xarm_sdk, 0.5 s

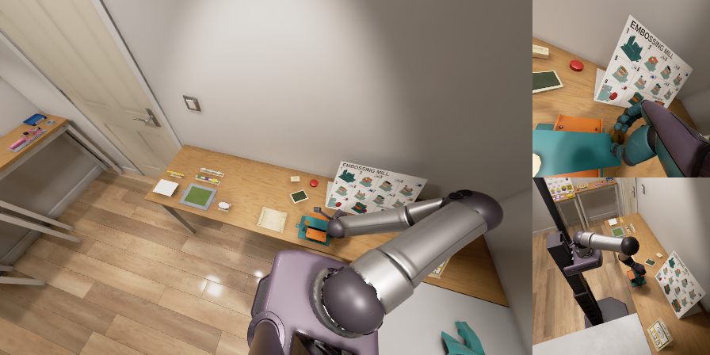R 410 -58 936, 1 1 -100, 89 -45 0, 22, tips 15 27 125, 24 63 125, 7 66 126, -10 43 56, -22 41 51. Base. Camera 11 174 1820, 53 16 -83, 28 -96 0
arm.set_servo_cartesian([410.2, -58.2, 936.0, 180.0, -0.7, 63.4])
arm.set_gripper_position(198)
arm.move_thumb(14.5, 26.9, 124.8)
arm.move_index(24.1, 62.6, 124.9)
arm.move_middle(6.6, 65.9, 125.7)
arm.move_ring(-10.2, 43.2, 56.1)
arm.move_little(-21.8, 41.4, 50.9)
base.move(0.0, 0.0, 0.0)

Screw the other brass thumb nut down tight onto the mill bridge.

arm.set_servo_cartesian([407.7, -59.1, 935.7, 180.0, -0.1, 59.1])
arm.set_gripper_position(36)
arm.move_thumb(18.2, 62.0, 110.5)
arm.move_index(21.0, 47.0, 118.5)
arm.move_middle(5.5, 48.4, 117.5)
arm.move_ring(-10.1, 40.3, 60.4)
arm.move_little(-21.1, 39.3, 55.3)
base.move(-0.1, -0.1, 0.0)
